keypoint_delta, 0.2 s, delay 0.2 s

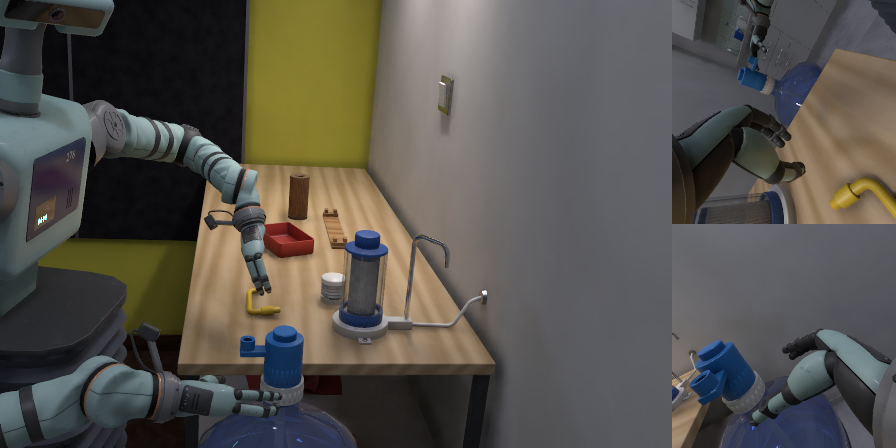R -87 550 910, 45 34 82, 88 0 -48, 81, tips 13 -8 104, 18 85 106, 3 86 105. L -103 551 1296, 32 95 -1, -16 6 98, 32, tips 13 -17 104, 17 -62 105, 3 -62 105. Base. Camera 640, 2 31 95, 100 -7 0

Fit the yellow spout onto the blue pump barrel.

R500500500504500498496500502t500501501i500501500m500500500 L494531543506495508501501516t500501500i500500500m500500500 B500500500
